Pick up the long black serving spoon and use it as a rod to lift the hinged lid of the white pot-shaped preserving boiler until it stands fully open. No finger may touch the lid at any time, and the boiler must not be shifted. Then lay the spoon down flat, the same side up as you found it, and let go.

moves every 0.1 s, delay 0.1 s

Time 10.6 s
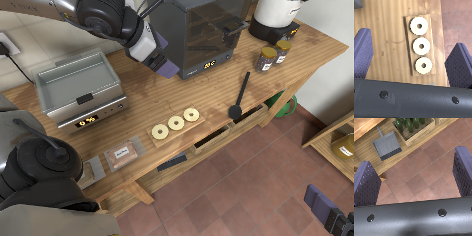C558 R575581263496559580600497507094e594608168 L496572342561576522530504405094e388525326 E557558

hold
B500500496
B500500486
B500500472
B500500458
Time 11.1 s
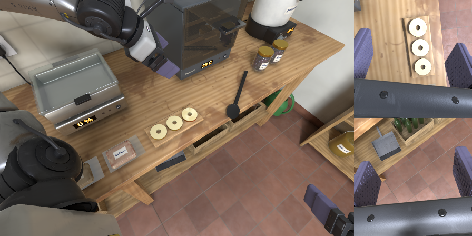C558 R575581263496559580600497507094e595608169 L496572342561576522530504405094e387525325 E557558

B499500446
B499500435
B499500428
B500500423
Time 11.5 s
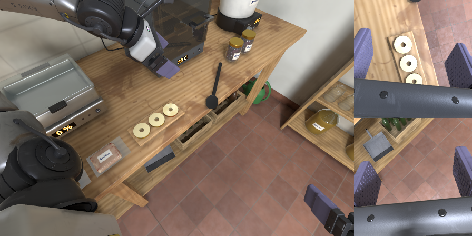C558 R575581263496559580600497507094e595608171 L496572342561576522530504405094e385524324 E557558

B500500421
B499500421
B499500425
B499499432
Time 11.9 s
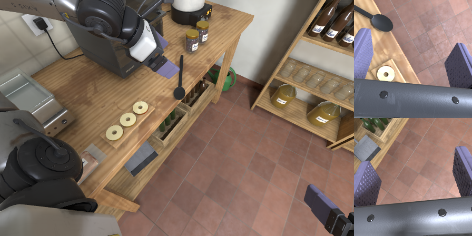C558 R575581263496559580600497507094e595608171 L497572342561577522530504405094e385524324 E557558

B500499441
B500500452
B500501465
B500500480
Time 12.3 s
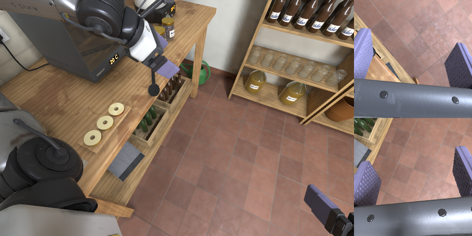C558 R575581263496559580600497507094e595608169 L497572342561577522530504405094e386524325 E557558

hold
hold
hold
hold
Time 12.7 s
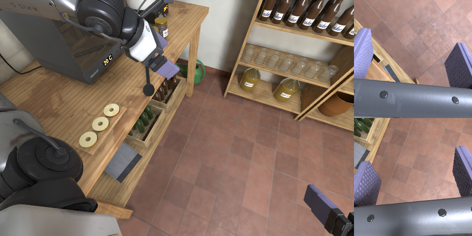C558 R575581263496559580600497507094e594608168 L496572342561576522530504405094e388524326 E557558

hold
L501503505500495499495
L501505511501489498488
L501508516501484498500
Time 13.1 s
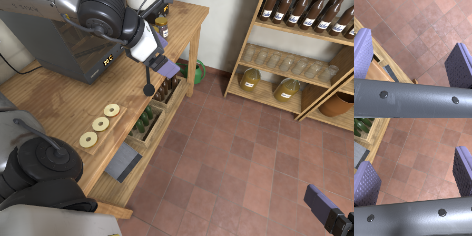C558 R575581263496559580600497507094e594608168 L497572344560576525534503406094e388524326 E557558

L501508517502482497480
L501509519502481497500
L501509519502481497489
L501510519502481496500
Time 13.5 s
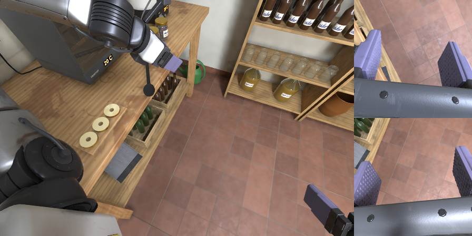C558 R575581263496559580600497507094e594608168 L497576351555573541557504418070e392521327 E557558

L501510519502481496494e512509516
L498512519502480496500e513510516
L496514520502480497494e512513517
L493519520502481497500e511516517
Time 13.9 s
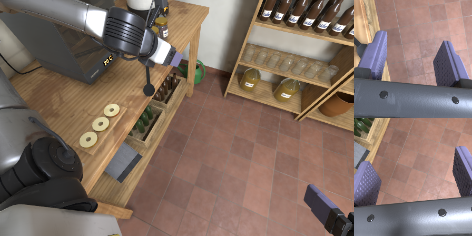C558 R575581263496559580600497507094e594608168 L497581359545569557577502436057e397524334 E557558

L489522521502481498496
L485526522502480498500
L483529523502480499497
L480533523502480499500e506524514
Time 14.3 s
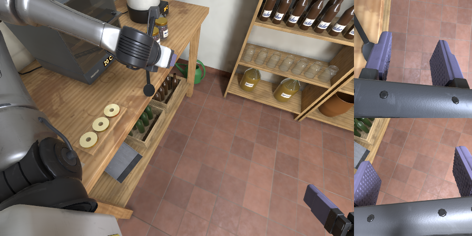C558 R575581263496559580600497507094e594608168 L492590368530566569592501460048e401532341 E557558

L477536523502481499500e504523511
L473540524502481499500e502526510
L471542524502481500496e502529510
L470543524502480500500e501531509
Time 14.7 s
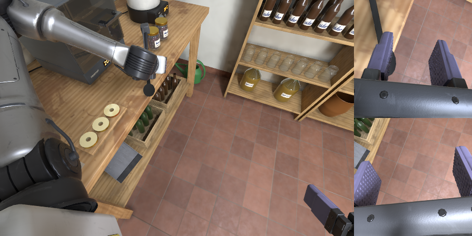C558 R575581263496559580600497507094e594608168 L482605377511564576599500486044e402542345 E557558

L471542522502481500500
L475537519501484500500
L480528515501488500500
L489516509501493500500
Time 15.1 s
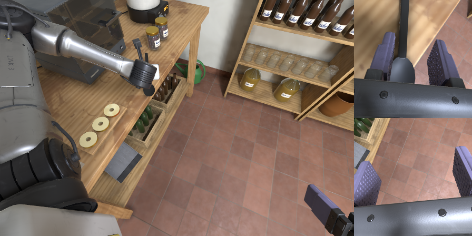C558 R575581263496560580600497507094e594608168 L471621386492562578599500511044e402554349 E557558

hold
hold
L500500500
L500501501500500500497
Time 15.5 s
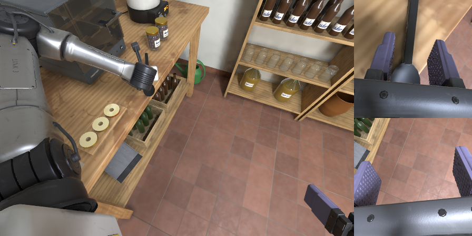C558 R575581263496559580600497507094e594608168 L469624387488562578599500515044e402558349 E557558

L499506506
L499513512
L498518515500499500500
L498519514500499500496
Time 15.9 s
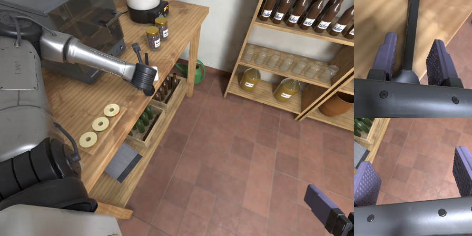C558 R575581263496559580600497507094e594608168 L469627391488562578599500515041e402561349 E557558

L499517512
L499515509
L499512506
L499510504
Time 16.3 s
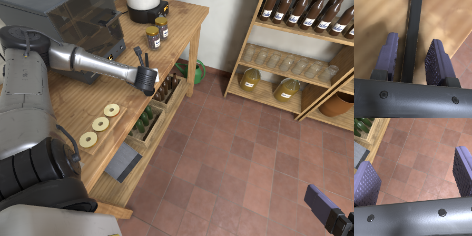C558 R575581263496559580600497507094e594608168 L468634395488562578599500516037e401570349 E557558

hold
hold
L500502501500500500463
hold
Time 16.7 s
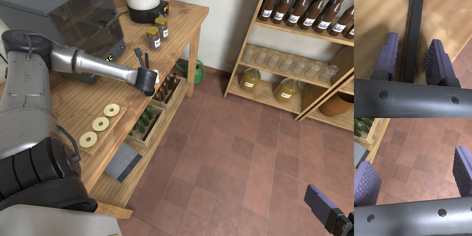C558 R575581263496559580600497507094e594608168 L468636396488562578599500516037e401572349 E557558

hold
hold
hold
hold
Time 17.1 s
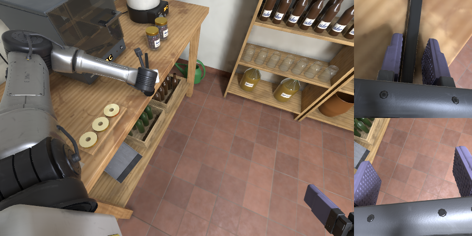C558 R575581263496559580600497507094e594608168 L468636396488562578599500516023e401573349 E557558

hold
hold
hold
hold
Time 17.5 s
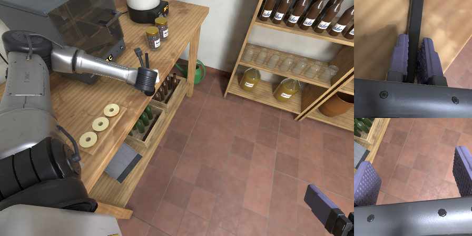C558 R575581263496559580600497507094e594608168 L468636396488562578599500516015e401573349 E557558

L499490499
L499477499
L499462499500499500500
L498455499500498500500
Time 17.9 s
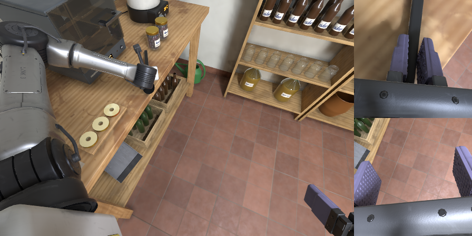C558 R575581263496560580600497507094e594608168 L468630396488562578599500516015e401567349 E557558

L497450496500496500500
L495449494500494500500e502450491
L494449493500494500500
L494450493500494500500
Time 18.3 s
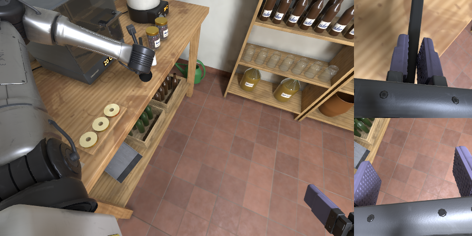C558 R575581263496559580600497507094e594608168 L467610394483561577598500522015e402548347 E557558

L495456494500494500500
L496464495500495500500
L498479497
L499492499
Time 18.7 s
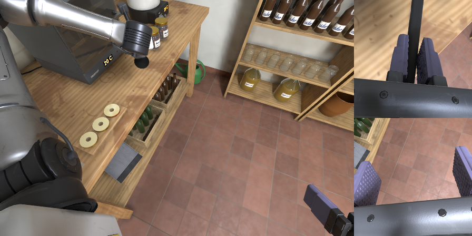C558 R575581263496559580600497507094e594608168 L465593392478562575596500529015e401535342 E557558

hold
hold
B502502499
B509506496
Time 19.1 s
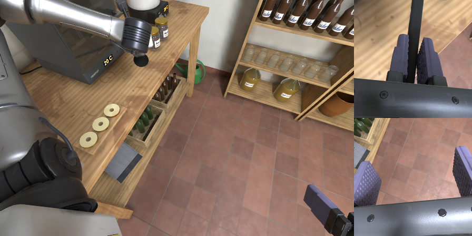C558 R575581263496559580600497507094e594608168 L465593391477562575596500529015e401534341 E557558

B519512490
B529519485
L501498503500499500500 B538526480
L500499502 B545532476
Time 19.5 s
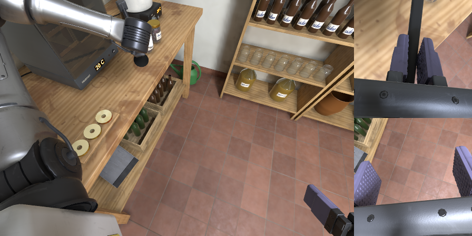C558 R575581263496560580600497507094e594608166 L465593391477562575596500529015e399534339 E557558

B550537473
B554541471
B555543470
B554544469
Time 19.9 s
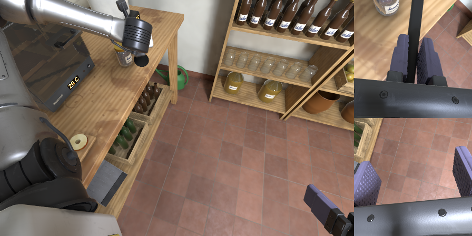C558 R575581263496559580600497507094e594608166 L465593391477562575596500530015e398534337 E557558

B551543470
B546541473
B540538476
B533533480
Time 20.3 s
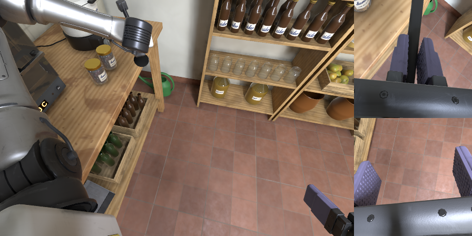C558 R575581263496559580600497507094e594608166 L465593392477562575596500530015e399534338 E557558

B526526484
B518518489
B509509494
hold
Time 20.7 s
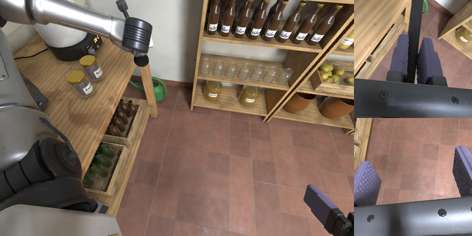C558 R575581264496559580600497507094e594608167 L465592392477562575596500530015e400534340 E557558

hold
hold
hold
hold
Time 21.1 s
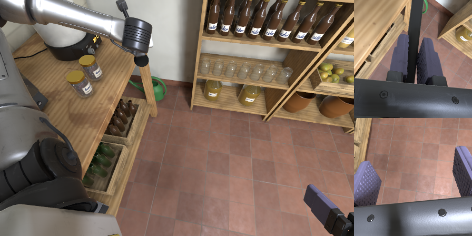C558 R575581263496560580600497507094e594608168 L465593391477562575596500529015e401534342 E557558

hold
hold
E505488
E515461
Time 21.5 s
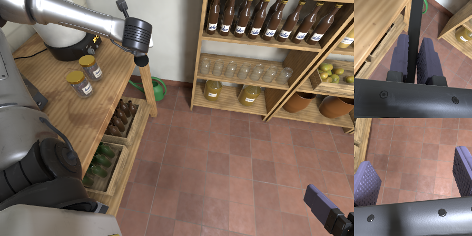C558 R575581263496559580600497507094e594608168 L465593392477562575596500529015e401534341 E557558

E529428
E539403
E542396
E536411
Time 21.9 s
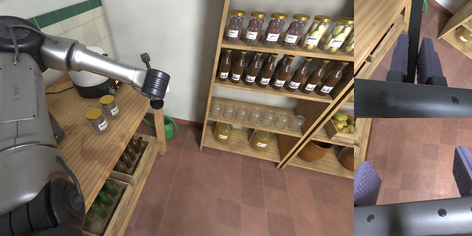C542 R578586251505559580600497496094e586613154 L483598391486562577598500518015e414539348 E564542

E523442
hold
hold
hold
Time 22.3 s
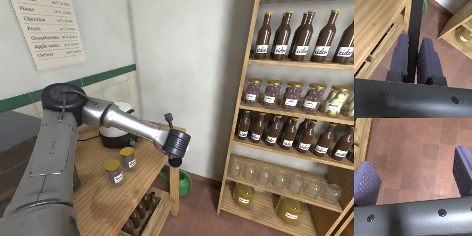C527 R580592241513559579599497486094e578619143 L499603390493562578600500508015e426545355 E570527

hold
hold
hold
L494499508500496500500
